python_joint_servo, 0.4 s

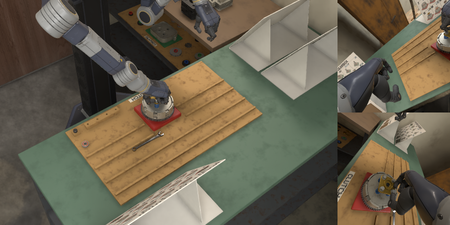R joints 21 101 -143 89 15 13 78, 464 -48 105, 1 3 -100, 28 96 4, 6, tips 17 32 106, 18 63 108, 6 43 74, -10 40 66, -21 39 59. L joints -6 2 28 136 12 -102 -15, 362 259 202, 0 0 -100, -100 -1 0, 24, tips 16 -20 106, 16 -74 108, 6 -44 74, -10 -40 66, -22 -39 59. Torso joints 633. Base. Camera 1306 -699 1303, -49 42 -76, 61 79 3
right.servo_j([0.361, 1.769, -2.504, 1.554, 0.266, 0.224, 1.365])
right.gripper.move(0.006)
right.move_thumb(0.017, 0.032, 0.106)
right.move_index(0.018, 0.063, 0.108)
right.move_middle(0.006, 0.043, 0.074)
right.move_ring(-0.010, 0.040, 0.066)
right.move_little(-0.021, 0.039, 0.059)
left.servo_j([-0.108, 0.043, 0.482, 2.371, 0.211, -1.789, -0.262])
left.gripper.move(0.024)
left.move_thumb(0.016, -0.020, 0.106)
left.move_index(0.016, -0.074, 0.108)
left.move_middle(0.006, -0.044, 0.074)
left.move_ring(-0.010, -0.040, 0.066)
left.move_little(-0.022, -0.039, 0.059)
torso.move(0.633)
base.move(0.000, 0.000, 0.000)

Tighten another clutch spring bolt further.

right.servo_j([0.361, 1.770, -2.504, 1.554, 0.267, 0.223, 1.366])
right.gripper.move(0.000)
right.move_thumb(0.017, 0.037, 0.106)
right.move_index(0.018, 0.057, 0.108)
right.move_middle(0.006, 0.044, 0.074)
right.move_little(-0.021, 0.040, 0.058)
left.move_ring(-0.010, -0.041, 0.066)
left.move_little(-0.021, -0.039, 0.060)
